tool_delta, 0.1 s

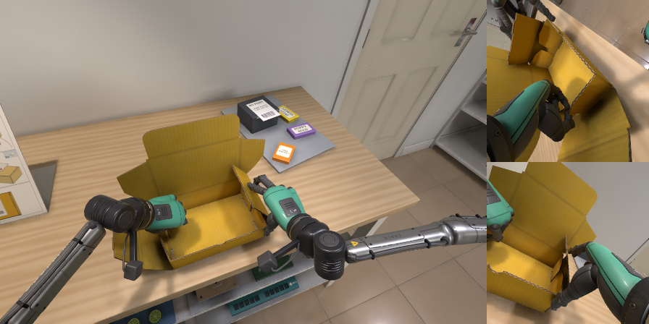R 57 515 347, -28 85 45, -29 -52 80, 96, tips 15 -14 123, 23 106 124, 6 106 125, -9 40 66, -21 39 59. L -172 579 326, -28 91 30, -90 -14 -41, 0, tips 17 -36 106, 19 -50 107, 7 -45 62, -10 -43 56, -22 -42 51. Base. Camera 614, 2 72 70, 100 -3 0

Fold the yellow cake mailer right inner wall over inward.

R509504512517491498500t501501501i501502499m500500500r500500499l500499499 L501501508499501500501t501481488i504518487m500500500r500501500l500500500 B500500500
